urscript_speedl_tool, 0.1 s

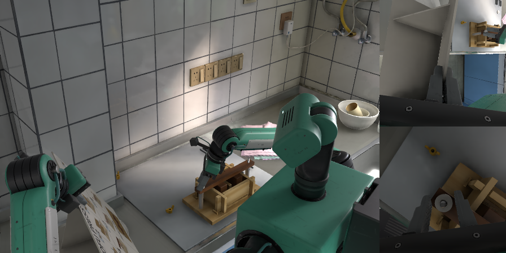R 49 911 1203, -38 93 3, 8 1 100, 36. L -246 618 743, 19 78 59, 76 -50 42, 3. Base. Camera 1048, 1 49 87, 100 -1 0

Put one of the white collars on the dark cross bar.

speedl(in_tool([0.001, 0.001, -0.024, 0.00, 0.00, 0.00]), a=5) # right
rq_move(172) # right
speedl(in_tool([0.000, 0.000, 0.000, 0.00, 0.00, 0.00]), a=5) # left
rq_move(254) # left
set_base([0.000, 0.000, 0.00])
